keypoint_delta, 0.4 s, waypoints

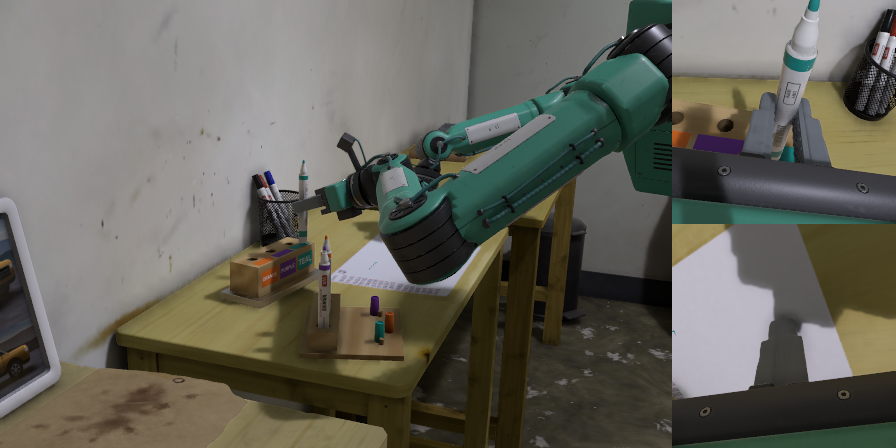R 174 534 1765, -25 90 -35, 53 43 73, 0. L -55 398 1504, -80 36 48, 52 1 85, 15. Camera 550, 1 28 96, 100 -2 0

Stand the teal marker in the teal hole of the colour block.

R500503499497498497502502504 L474502515493501488509502514
